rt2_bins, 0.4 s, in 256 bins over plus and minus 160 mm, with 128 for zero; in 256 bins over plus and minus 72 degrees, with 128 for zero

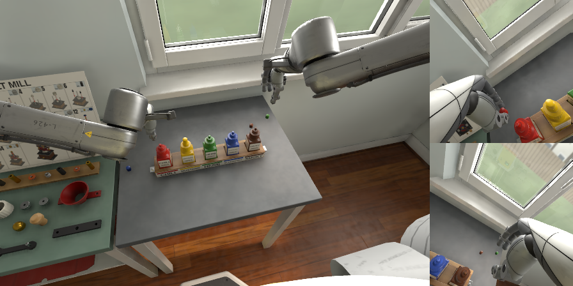R 597 -299 252, 0 0 -100, 99 -12 0, 41, tips 14 22 134, 26 79 135, 7 80 135, -11 43 71. L 600 72 158, 1 0 -100, -100 -3 -1, 1, tips 17 -39 134, 17 -64 135, 7 -48 68, -11 -47 60. Base. Head -13 51. Camera 130 -18 657, 61 -14 -78, -23 -97 0

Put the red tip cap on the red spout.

0 128 128 128 128 128 128 153 128 128 128 128 128 128 128 128 128 128 128 128 111 119 128 128 128 126 255 128 128 128 128 128 128 128 128 128 128 128 128 128 128 128 128 128
